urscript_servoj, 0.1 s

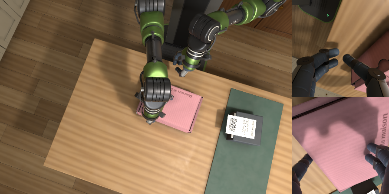R joints -20 20 89 -8 -85 -140, 562 -12 92, -23 24 -94, -92 26 29, 101, tips 0 -61 146, 12 58 147, -12 56 147. L joints -39 -11 125 -22 -86 -119, 370 1 100, -3 -26 -96, 93 34 -12, 7, tips 0 13 146, 12 -11 146, -12 -11 147. Torso joints 731. Base. Camera 693 -31 933, -18 -6 -98, -31 95 0
servoj([-0.3576, 0.3418, 1.5472, -0.1327, -1.4802, -2.4450]) # right
rq_move(51) # right
set_thumb([0.000, -0.061, 0.146]) # right
set_index([0.012, 0.058, 0.147]) # right
set_middle([-0.012, 0.056, 0.147]) # right
servoj([-0.6775, -0.1880, 2.1838, -0.3838, -1.5080, -2.0850]) # left
rq_move(241) # left
set_thumb([0.000, 0.013, 0.146]) # left
set_index([0.012, -0.011, 0.146]) # left
set_middle([-0.012, -0.011, 0.147]) # left
set_torso([0.731])
set_base([0.000, 0.000, 0.0000])

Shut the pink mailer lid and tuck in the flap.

servoj([-0.3836, 0.2638, 1.6244, -0.1972, -1.3734, -2.3856]) # right
rq_move(85) # right
set_thumb([0.000, -0.054, 0.147]) # right
set_index([0.012, 0.052, 0.147]) # right
set_middle([-0.012, 0.052, 0.147]) # right
servoj([-0.7032, -0.1673, 2.2735, -0.5187, -1.7327, -2.0584]) # left
rq_move(242) # left
set_thumb([0.000, 0.012, 0.146]) # left
set_base([0.000, 0.000, 0.0001])
